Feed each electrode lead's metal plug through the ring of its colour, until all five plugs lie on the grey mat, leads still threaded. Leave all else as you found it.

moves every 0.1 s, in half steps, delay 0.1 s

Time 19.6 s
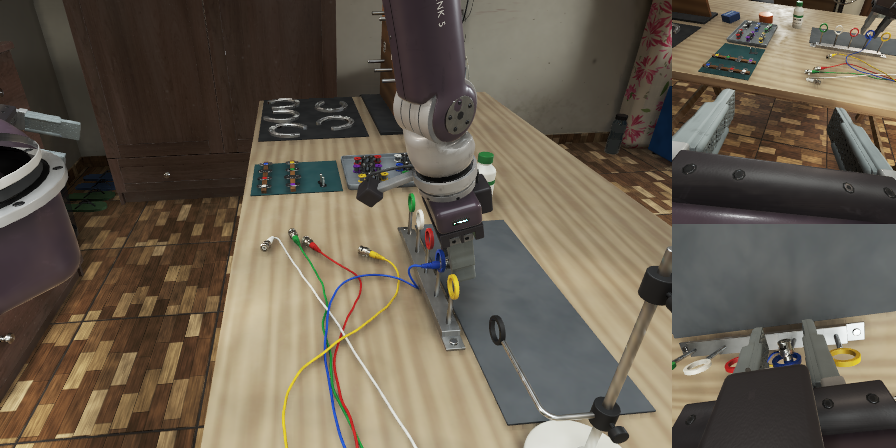C530 R536589378526595518509516402037e499471351 L398563419592532524522511403094e332481427

hold
R500498497500500500463
hold
hold
hold
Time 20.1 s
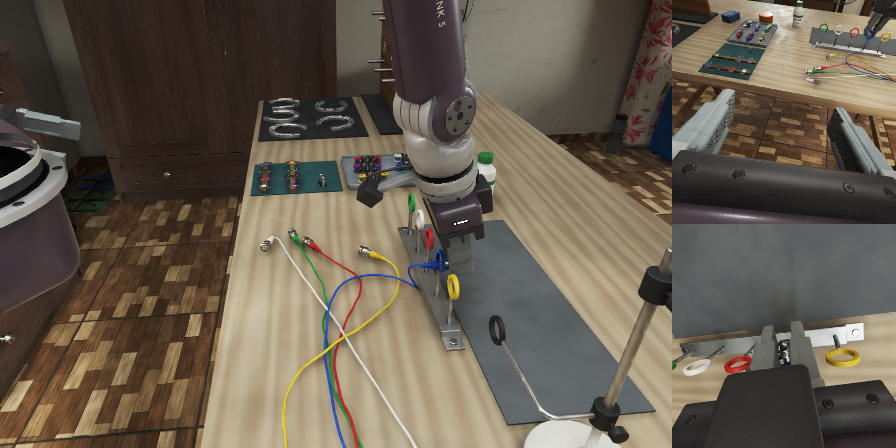C530 R536589378526595518509516402014e499471351 L398563419592532524522511403094e332481427

hold
hold
R511498501
R527496500500502500500
R548498503500506500500
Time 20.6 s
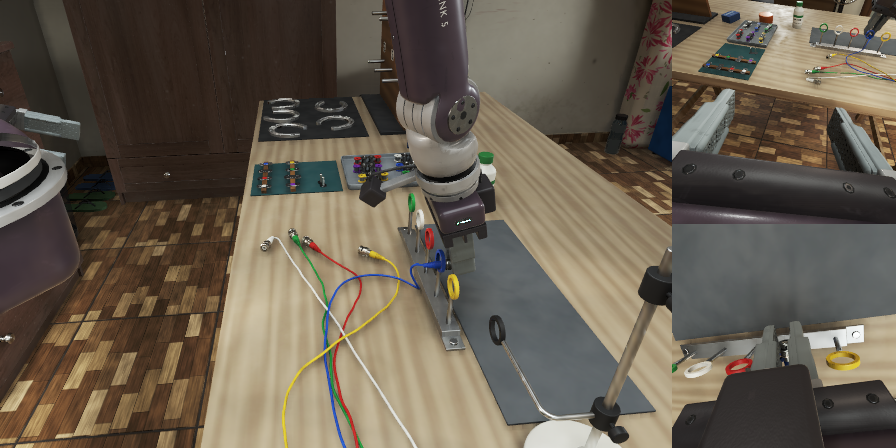C530 R538589378526595518509516402014e499472351 L398563419592532524522511403094e332481427

R563502506502506499500
R572516506502504496500
R573530508502500493500
R565544507502496490500
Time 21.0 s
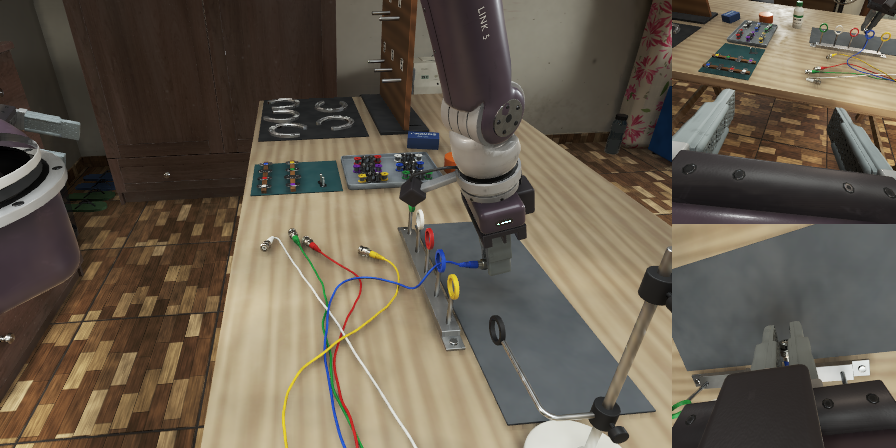C530 R551592380527595517506516402014e503477349 L398563419592532524522511403094e332481427

R555550508504496489500
R537540505502498490500
R523526501
hold
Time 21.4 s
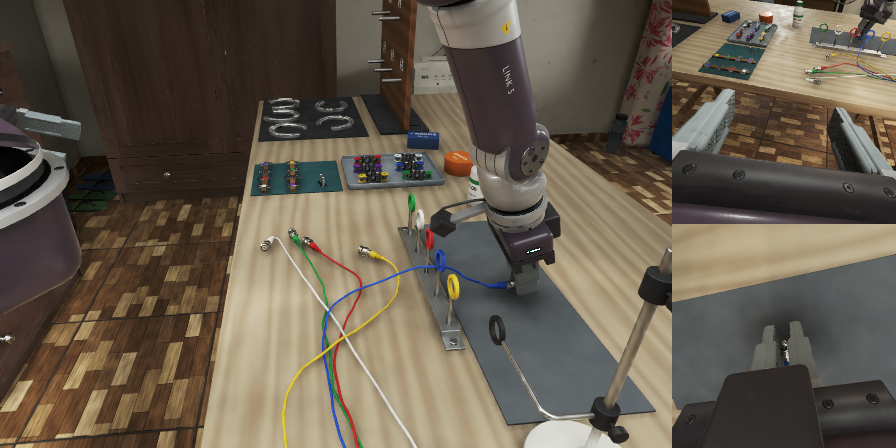C530 R561601382532593519509517402014e508491349 L398563419592532524522511403094e332481427

R502502499
hold
hold
hold
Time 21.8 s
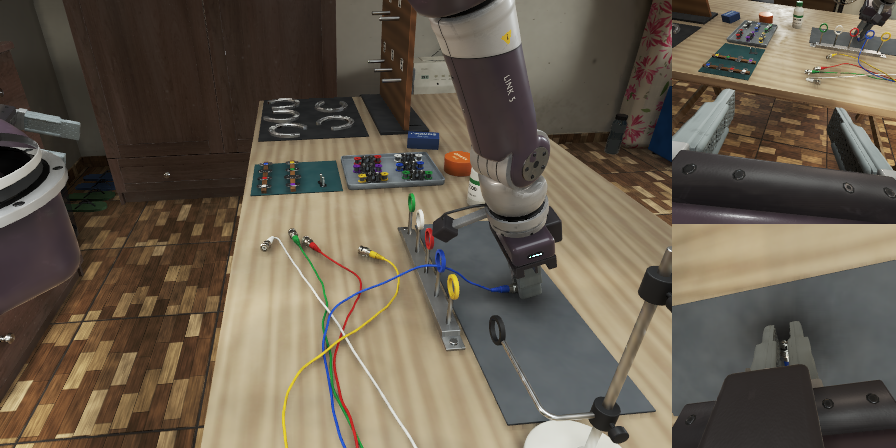C530 R562602382533592519509517402014e508493349 L398563419592532524522511403094e332481427

R499498498500500500510
R499498498500500500508
hold
hold
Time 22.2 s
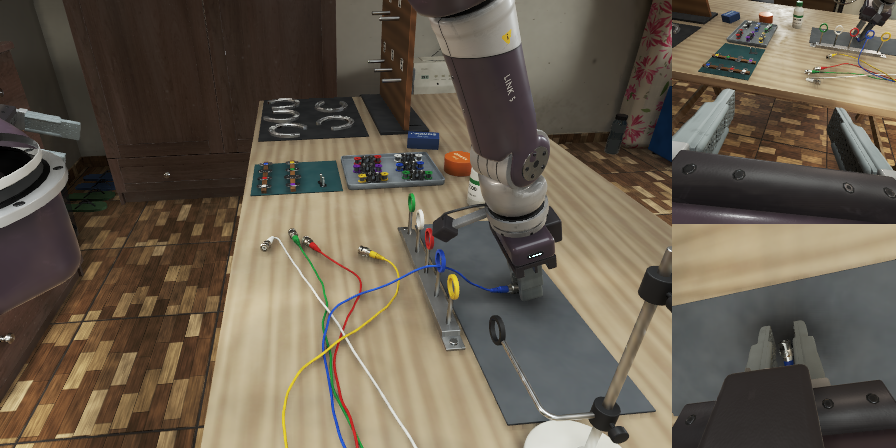C530 R562602382533592519509517402022e508493349 L398563419592532524522511403094e332481427

hold
hold
hold
hold
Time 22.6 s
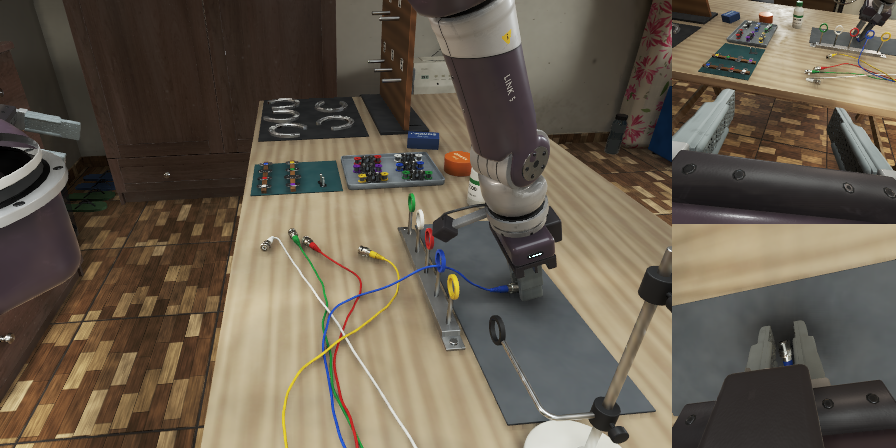C530 R562602382533592519509517402022e508493349 L398563419592532524522511403094e332481427

hold
hold
hold
hold
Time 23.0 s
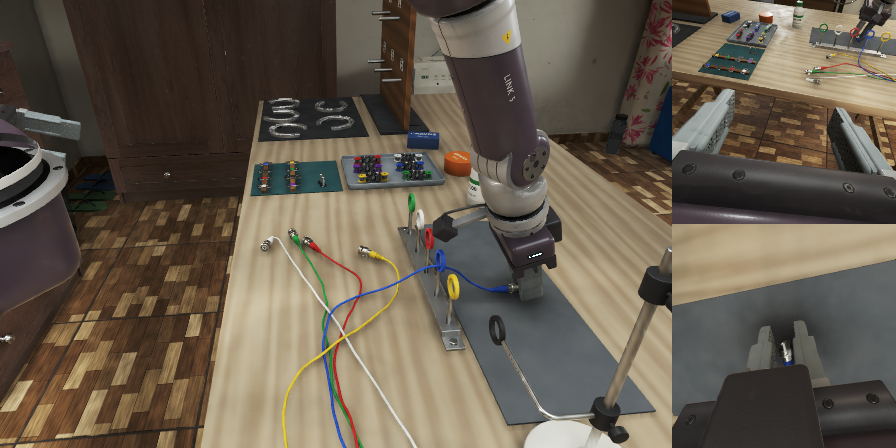C530 R562602382533592519509517402022e508493349 L398563419592532524522511403094e332481427

hold
hold
R497486497499494498500
R493468498496486498500
